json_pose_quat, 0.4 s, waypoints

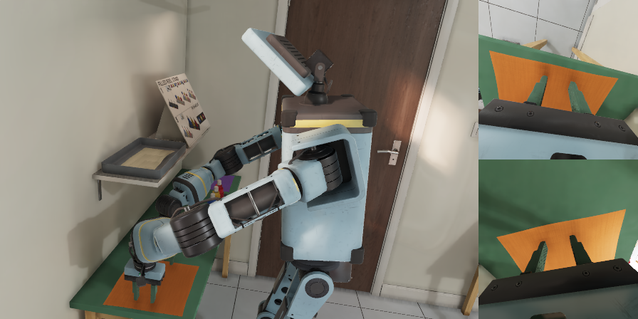R 461 45 30, 3 11 -99, -100 -2 -3, 45. L 459 236 28, 3 -4 -100, 100 1 2, 42. Base. Camera 128 1070 804, 9 -94 -33, -99 -12 9
{"right": {"position": [0.461, 0.045, 0.030], "rotation": [0.047, -0.713, 0.699, 0.028], "gripper": 0.045}, "left": {"position": [0.459, 0.236, 0.028], "rotation": [0.022, 0.702, 0.712, -0.004], "gripper": 0.042}, "base": [0.000, 0.000, 0.000]}

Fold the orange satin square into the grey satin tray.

{"right": {"position": [0.463, 0.044, 0.027], "rotation": [0.038, -0.713, 0.700, 0.036]}, "left": {"position": [0.461, 0.236, 0.024], "rotation": [0.016, 0.702, 0.712, -0.010]}}
